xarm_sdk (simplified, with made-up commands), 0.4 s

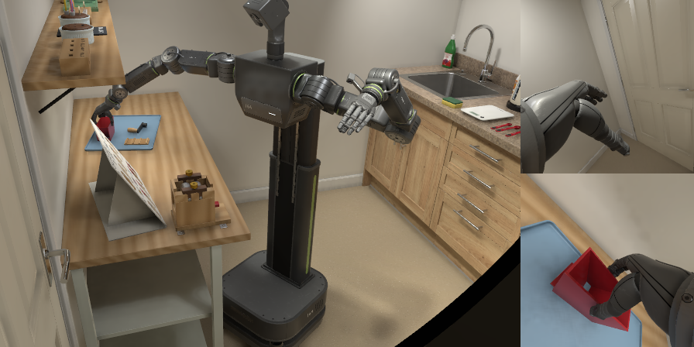R 301 -807 70, -15 -15 -98, 72 -70 0, 55, tips 13 4 105, 20 72 105, 6 72 105, -8 34 53, -18 33 48. L 390 500 451, 57 -25 -79, -79 -45 -42, 81, tips 13 10 103, 18 -89 104, 3 -90 105, -11 -90 102, -24 -88 86. Base. Camera 1412 1080 924, -68 -57 -47, -65 76 2
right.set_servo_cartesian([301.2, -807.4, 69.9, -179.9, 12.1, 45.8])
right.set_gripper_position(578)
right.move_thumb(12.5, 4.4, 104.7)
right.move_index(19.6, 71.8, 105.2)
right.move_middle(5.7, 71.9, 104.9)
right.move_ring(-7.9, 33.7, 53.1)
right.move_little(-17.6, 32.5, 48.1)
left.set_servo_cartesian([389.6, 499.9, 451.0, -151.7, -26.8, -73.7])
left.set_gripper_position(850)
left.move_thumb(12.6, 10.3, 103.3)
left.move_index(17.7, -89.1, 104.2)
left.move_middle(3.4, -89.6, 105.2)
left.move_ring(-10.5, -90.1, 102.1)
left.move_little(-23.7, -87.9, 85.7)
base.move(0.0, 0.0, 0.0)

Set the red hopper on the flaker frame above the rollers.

right.set_servo_cartesian([302.4, -802.4, 98.3, -180.0, 11.9, 46.2])
right.set_gripper_position(417)
right.move_thumb(13.6, 27.8, 102.4)
right.move_index(18.8, 59.4, 104.2)
right.move_middle(4.7, 59.4, 102.9)
right.move_ring(-8.0, 33.7, 51.1)
right.move_little(-16.9, 32.5, 45.9)
left.set_servo_cartesian([389.8, 499.8, 451.0, -151.8, -26.8, -73.7])
